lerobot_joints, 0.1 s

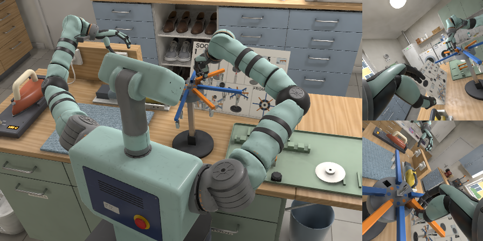R joints 101 38 -62 88 112 -77 36, 501 61 1190, 4 4 -100, 50 86 5, 7, tips 13 29 104, 20 49 105, 5 49 105. L joints 57 75 -13 56 163 -110 -5, 516 428 1215, 4 -54 -84, -64 63 -43, 48, tips 13 -9 104, 18 -70 105, 3 -70 105. Torso joints 281. Base. Camera -454 -434 1879, 65 41 -64, 48 -87 -7
{"right_j1.pos": 101.1, "right_j2.pos": 38.2, "right_j3.pos": -61.6, "right_j4.pos": 87.9, "right_j5.pos": 112.2, "right_j6.pos": -77.4, "right_j7.pos": 36.3, "right_grip.pos": 9, "right_thumb_x.pos": 12.8, "right_thumb_y.pos": 29.5, "right_thumb_z.pos": 104.0, "right_index_x.pos": 19.5, "right_index_y.pos": 49.1, "right_index_z.pos": 104.9, "right_middle_x.pos": 5.1, "right_middle_y.pos": 49.0, "right_middle_z.pos": 104.9, "left_j1.pos": 56.8, "left_j2.pos": 75.0, "left_j3.pos": -12.8, "left_j4.pos": 56.4, "left_j5.pos": 163.5, "left_j6.pos": -110.3, "left_j7.pos": -4.6, "left_grip.pos": 59, "left_thumb_x.pos": 12.7, "left_thumb_y.pos": -9.4, "left_thumb_z.pos": 104.3, "left_index_x.pos": 17.8, "left_index_y.pos": -69.7, "left_index_z.pos": 105.2, "left_middle_x.pos": 3.4, "left_middle_y.pos": -69.8, "left_middle_z.pos": 105.3, "t1.pos": 281.5, "forward.pos": 0.0, "left.pos": 0.0, "turn_left.pos": 0.0}

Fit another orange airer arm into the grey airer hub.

{"right_j1.pos": 99.9, "right_j2.pos": 38.1, "right_j3.pos": -62.0, "right_j4.pos": 88.7, "right_j5.pos": 110.8, "right_j6.pos": -76.4, "right_j7.pos": 36.4, "right_grip.pos": 0, "right_thumb_x.pos": 14.7, "right_thumb_y.pos": 45.4, "right_thumb_z.pos": 98.0, "right_index_x.pos": 18.5, "right_index_y.pos": 41.6, "right_index_z.pos": 102.0, "right_middle_x.pos": 5.1, "right_middle_y.pos": 41.2, "right_middle_z.pos": 101.5, "left_j1.pos": 56.8, "left_j2.pos": 75.0, "left_j3.pos": -12.9, "left_j4.pos": 56.5, "left_j5.pos": 163.4, "left_j6.pos": -110.2, "left_j7.pos": -4.6, "left_grip.pos": 59, "left_thumb_x.pos": 12.9, "left_thumb_y.pos": -9.1, "left_thumb_z.pos": 104.4, "left_index_x.pos": 17.7, "left_index_y.pos": -69.8, "left_index_z.pos": 105.1, "left_middle_x.pos": 3.4, "left_middle_y.pos": -70.0, "left_middle_z.pos": 105.8, "t1.pos": 281.5, "forward.pos": 0.0, "left.pos": 0.0, "turn_left.pos": 0.0}
